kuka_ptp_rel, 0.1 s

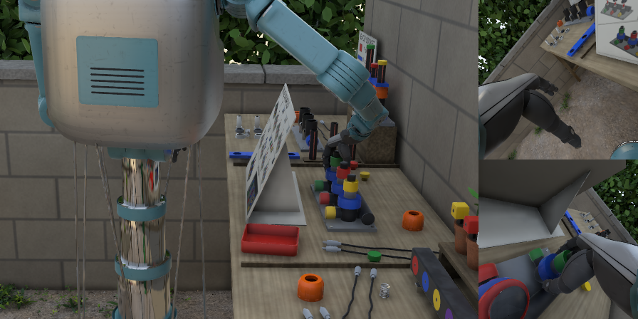R joints -28 52 11 81 98 -48 -75, 265 -495 72, 0 0 -100, 80 60 0, 55, tips 15 13 124, 22 84 126, 4 82 126. L joints 6 4 -65 101 -28 -84 65, 282 -34 94, 0 0 -100, -100 0 0, 96, tips 15 12 123, 21 -106 124, 4 -106 125. Torso joints 520. Base. Camera -1522 -420 670, 95 11 -31, 12 -99 2

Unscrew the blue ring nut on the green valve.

R: PTP_REL {A1 5.86, A2 1.06, A3 -3.66, A4 -4.95, A5 1.13, A6 -7.86, A7 -9.91}
R: GRIP(36.4)
R: SET_thumb({thumb_x 1.6, thumb_y 16.8, thumb_z -5.0})
R: SET_index({index_x -0.5, index_y -11.4, index_z -2.5})
R: SET_middle({middle_x 0.5, middle_y -5.5, middle_z -1.0})
L: PTP_REL {A1 -0.01, A2 0.06, A3 0.02, A4 0.06, A5 0.03, A6 0.02, A7 -0.01}
